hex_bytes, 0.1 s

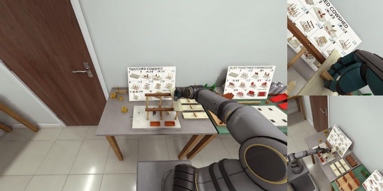R 223 458 483, 0 98 20, -4 -19 98, 8, tips 13 28 104, 20 48 105, 7 48 105. Base. Camera 662, 0 68 74, 100 0 0

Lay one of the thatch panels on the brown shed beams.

7F57F38277E37E27F8FFF800800800800800800800800800800800800
